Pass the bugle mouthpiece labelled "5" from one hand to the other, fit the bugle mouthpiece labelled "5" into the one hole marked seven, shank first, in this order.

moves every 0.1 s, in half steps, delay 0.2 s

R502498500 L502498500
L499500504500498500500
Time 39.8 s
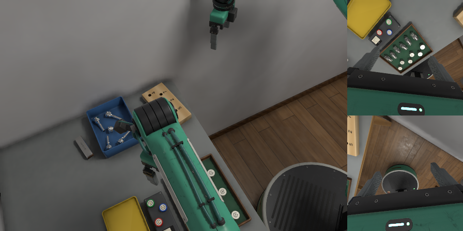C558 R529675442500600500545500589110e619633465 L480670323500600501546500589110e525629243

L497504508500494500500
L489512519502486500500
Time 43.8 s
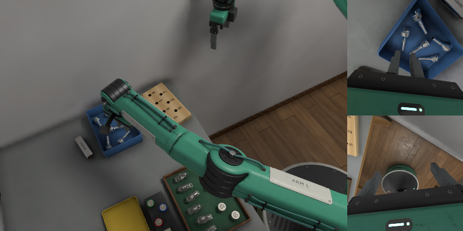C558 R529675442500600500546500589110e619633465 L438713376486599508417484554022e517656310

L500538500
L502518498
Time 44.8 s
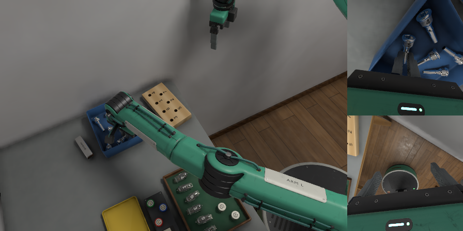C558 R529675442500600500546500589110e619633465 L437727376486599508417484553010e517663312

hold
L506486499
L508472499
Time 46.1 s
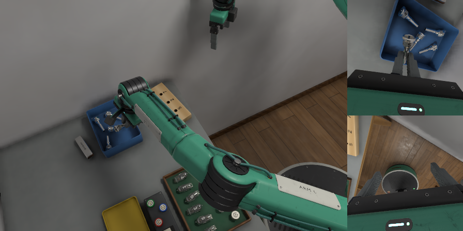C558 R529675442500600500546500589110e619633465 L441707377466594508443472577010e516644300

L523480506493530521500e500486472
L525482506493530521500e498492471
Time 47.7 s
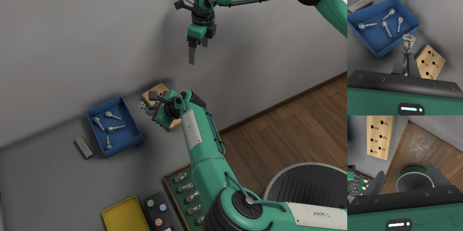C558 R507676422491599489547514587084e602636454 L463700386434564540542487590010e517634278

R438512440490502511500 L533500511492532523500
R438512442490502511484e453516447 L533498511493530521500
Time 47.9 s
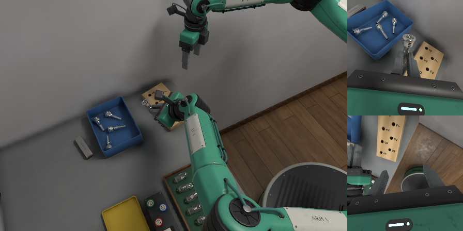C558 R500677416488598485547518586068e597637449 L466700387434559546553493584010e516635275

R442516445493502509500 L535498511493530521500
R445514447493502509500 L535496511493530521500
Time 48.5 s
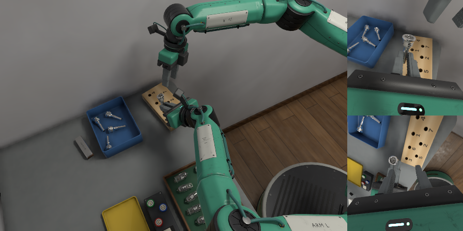C558 R482682399480595477547530583046e584643434 L476700390440549563577514563010e516636270

hold
L504498501
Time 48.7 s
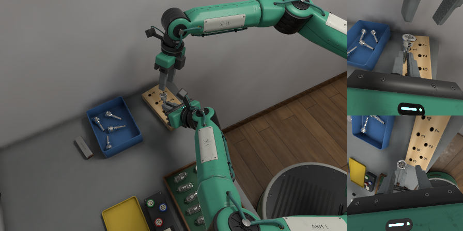C558 R480683397479595476548532582046e582644431 L477700390441547566580518558010e516637269

hold
hold
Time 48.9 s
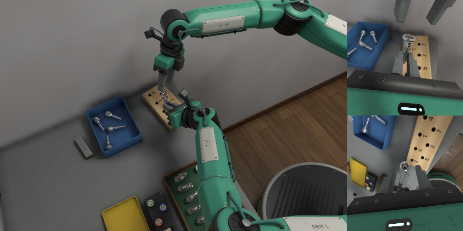C558 R479683396478595476547532582046e581644430 L478700390441547566580519557010e516637269

hold
hold
R506496501 L502498502
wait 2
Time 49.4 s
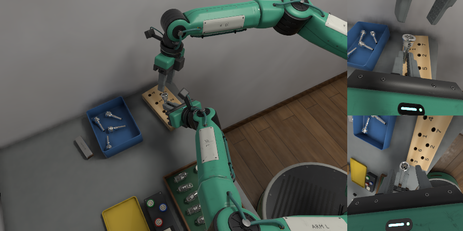C558 R479683396478595476547532582046e582644430 L478700390441547566580519557010e516637269

hold
R502504498
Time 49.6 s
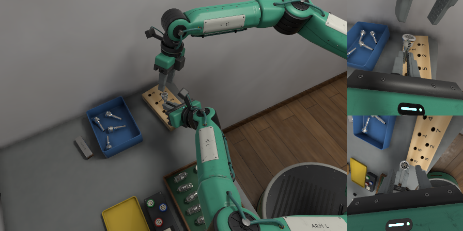C558 R479683397478595476547532582046e582644431 L478700391441547566580519557010e516637270

R501512496
R497524491
R496532489
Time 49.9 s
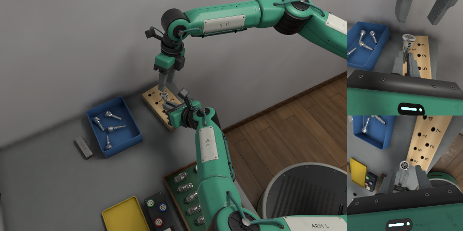C558 R479683396478595476547532582046e582644431 L478700391441547566580519557010e516637270

R494536489
R496536489
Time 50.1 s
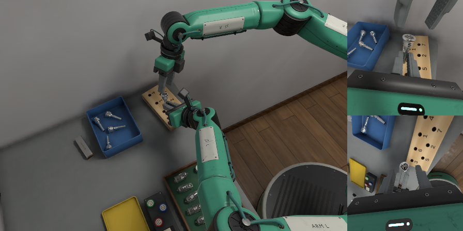C558 R479686396478595476547532582046e581646431 L478700391441547566580519557010e516637270

R497526491
R501514496 L504496503
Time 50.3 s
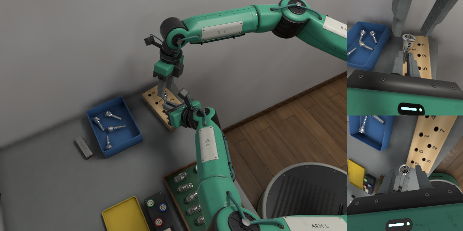C558 R478690394478595476547532582046e580648430 L478700391441547566580519557010e516637270

R502504498
hold
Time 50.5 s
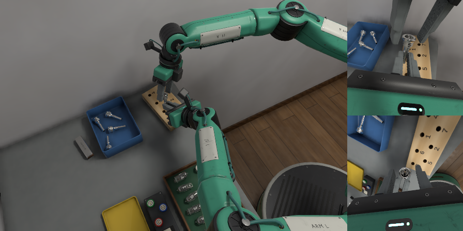C558 R477693393478595476547532582046e580650430 L478700391442547566580519557010e516637270

hold
R502498500500500498460
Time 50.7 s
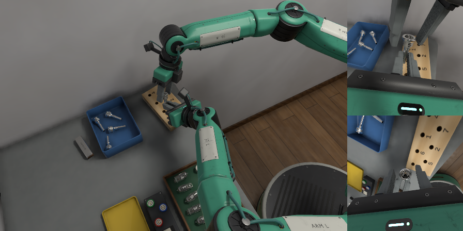C558 R477694393478595476547532582046e580650430 L478700391441547566580519557010e516637270

R502498500500500498460
R504498499500500500469
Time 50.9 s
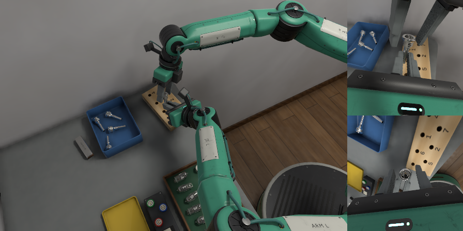C558 R477694393478595476547532582046e580650430 L478700391441547566580519557010e516637270

hold
hold
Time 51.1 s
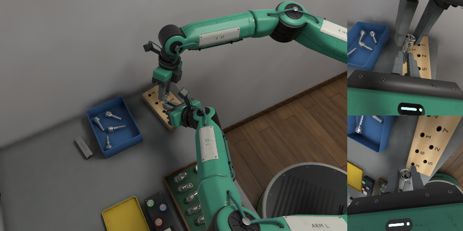C558 R477694393479595476548531582025e579650429 L478700391442547566580519557010e516637270

L502498500
hold
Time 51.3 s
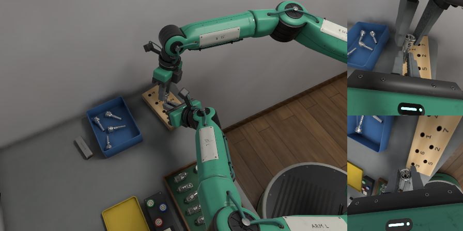C558 R477694393479595476548532582025e579650429 L478700391441547566580519557010e516637270

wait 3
L502498500500500500536
hold
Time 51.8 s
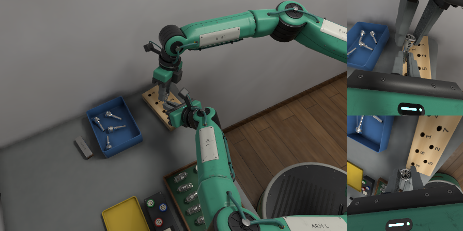C558 R477694393479595476548531582025e579650429 L478700391441547566580519557010e516637270

hold
hold
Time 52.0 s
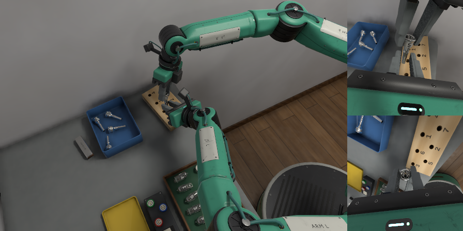C558 R477694393479595476548532582025e579650429 L478700391441547566580519557031e516637270

L504496499
L511492492
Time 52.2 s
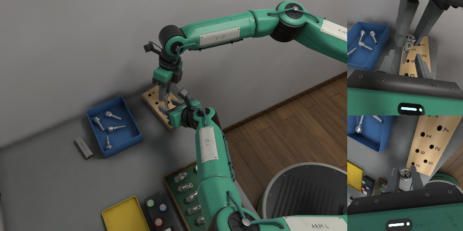C558 R477694393479595476548532582025e579650429 L478700391441547566580519557046e516637270

R501498506 L521484479
R500498512504500501500 L536474465
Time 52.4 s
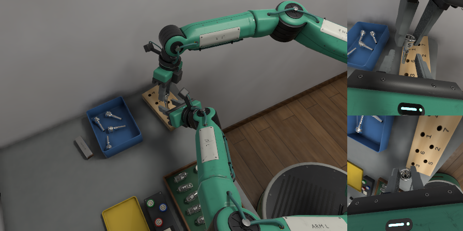C558 R477694393479595476548532582025e579650429 L478700391441547566580519557046e516637269

R497502522510500501500 L545470456e514478458
R495504536516500504500 L550474453e515480456
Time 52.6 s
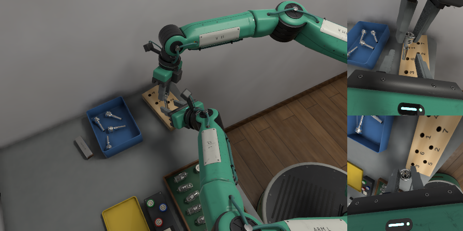C558 R477694394479595476548531582025e579650429 L480698388442547566580519557046e516636267

R490508553521500505500 L542482460e512488463
R484514568527500506500 L530490472e508494477
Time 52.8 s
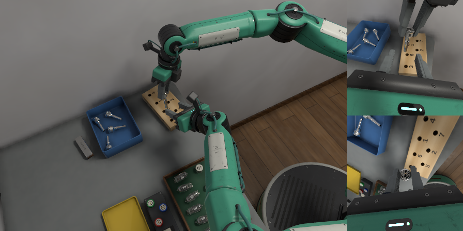C558 R476695396479596480547528584025e579650428 L485695383442547566580519557046e518634262

R481520572531500507500 L518496487e504498488
R483526570533500507500
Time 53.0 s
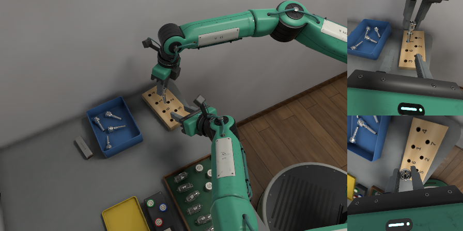C558 R474696402477597488547522586025e579649428 L489694379442547566580519557046e519632258

R487530559529500506500
R492532543523500506500 L502496500
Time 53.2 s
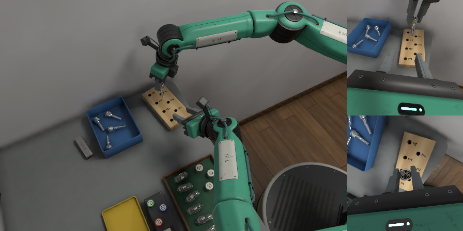C558 R472699410475597499546513588025e579649427 L491694377442547566580518557046e520632256

R496530526516500504500
R500524512508500501500
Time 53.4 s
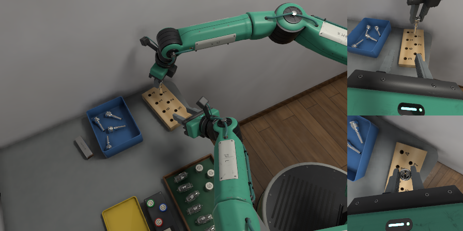C558 R471703416473596509546505589025e578650427 L491694378442547566580518557046e520632256

R503514505504500501500
hold
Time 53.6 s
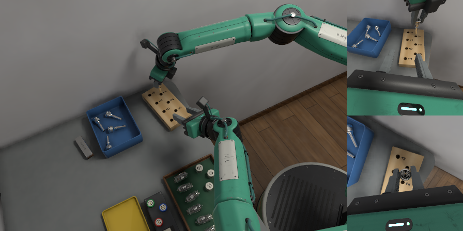C558 R470706418472595514546501589025e578651427 L491694377442547566580518557046e520632256

hold
hold
